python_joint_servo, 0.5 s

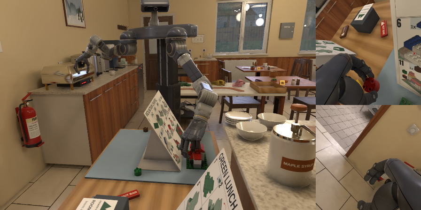R joints 94 83 -69 128 61 -100 69, 357 -395 360, 0 0 -100, 72 -69 0, 42, tips 14 18 124, 23 75 125, 6 75 125, -10 40 66, -21 39 60. L joints 69 50 -49 50 59 -58 -41, 520 563 110, 0 1 -100, -100 1 0, 24, tips 15 -28 124, 24 -67 125, 7 -67 124, -10 -42 56, -22 -41 51. Torso joints 688. Base. Camera 1193 949 548, -75 -60 -29, -62 78 -3
right.servo_j([1.633, 1.442, -1.208, 2.239, 1.057, -1.745, 1.197])
right.gripper.move(0.042)
right.move_thumb(0.014, 0.018, 0.124)
right.move_index(0.023, 0.075, 0.125)
right.move_middle(0.006, 0.075, 0.125)
right.move_ring(-0.010, 0.040, 0.066)
right.move_little(-0.021, 0.039, 0.060)
left.servo_j([1.202, 0.880, -0.863, 0.879, 1.024, -1.021, -0.709])
left.gripper.move(0.024)
left.move_thumb(0.015, -0.028, 0.124)
left.move_index(0.024, -0.067, 0.125)
left.move_middle(0.007, -0.067, 0.124)
left.move_ring(-0.010, -0.042, 0.056)
left.move_little(-0.022, -0.041, 0.051)
torso.move(0.688)
base.move(0.000, 0.000, 0.000)

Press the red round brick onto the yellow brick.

right.servo_j([1.631, 1.440, -1.212, 2.238, 1.053, -1.743, 1.198])
right.gripper.move(0.043)
right.move_thumb(0.014, 0.019, 0.124)
right.move_index(0.023, 0.076, 0.125)
left.servo_j([1.558, 0.724, -0.927, 1.347, 1.030, -1.333, -0.791])
left.gripper.move(0.009)
left.move_thumb(0.018, -0.057, 0.113)
left.move_index(0.021, -0.050, 0.120)
left.move_middle(0.006, -0.052, 0.119)
left.move_ring(-0.011, -0.042, 0.056)
left.move_little(-0.021, -0.041, 0.052)
